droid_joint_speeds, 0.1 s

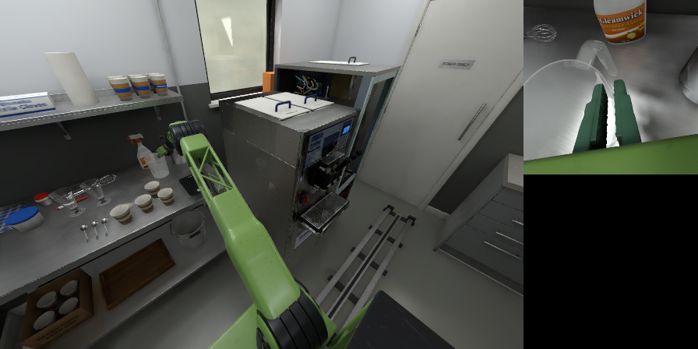R joints 6 64 53 -122 -36 -76, 1278 -2 142, 63 44 -64, 52 -85 -7, 11. Torso joints 725. Base. Camera 7 138 762, 61 -52 -59, -65 -76 0

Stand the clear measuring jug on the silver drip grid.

[0.01, -0.26, 0.18, -0.09, -0.05, 0.10, 1.00, 0.000, 0.000, 0.000, 0.00]
